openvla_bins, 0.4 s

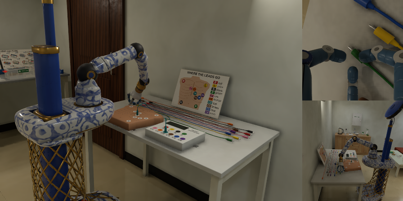R -156 27 2018, -43 67 61, 57 72 -39, 24, tips 0 -20 133, 17 10 132, -17 10 132. Base. Camera 614, 3 -96 -28

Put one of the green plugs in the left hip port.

126 142 134 128 128 128 44 128 128 128 128 128 128 128 128 128 128 128 128
